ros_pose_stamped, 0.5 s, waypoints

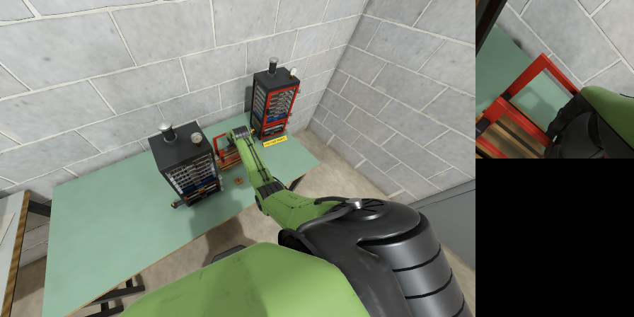R 644 -216 912, 4 -20 -98, 99 14 1, 3, tips 15 39 124, 23 57 126, 6 57 125, -10 38 58. Base. Head -22 55. Camera 117 -27 1587, 53 -21 -82, -37 -93 0
pose: {position: {x: 0.6444, y: -0.2161, z: 0.9122}, orientation: {x: 0.652, y: 0.751, z: -0.064, w: 0.082}}
gripper: {position: 0.0028}
thumb: {thumb_x: 0.0147, thumb_y: 0.0390, thumb_z: 0.1245}
index: {index_x: 0.0234, index_y: 0.0567, index_z: 0.1262}
middle: {middle_x: 0.0060, middle_y: 0.0567, middle_z: 0.1251}
ring: {ring_x: -0.0099, ring_y: 0.0377, ring_z: 0.0582}
base: {forward: 0.0000, left: 0.0000, turn_left: 0.000}
head: {pan: -0.378, tilt: 0.962}

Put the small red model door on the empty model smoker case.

pose: {position: {x: 0.5694, y: -0.2941, z: 0.9983}, orientation: {x: 0.770, y: 0.632, z: -0.061, w: 0.061}}
gripper: {position: 0.0000}
thumb: {thumb_x: 0.0168, thumb_y: 0.0584, thumb_z: 0.1167}
index: {index_x: 0.0216, index_y: 0.0470, index_z: 0.1227}
middle: {middle_x: 0.0052, middle_y: 0.0479, middle_z: 0.1201}
ring: {ring_x: -0.0099, ring_y: 0.0374, ring_z: 0.0589}
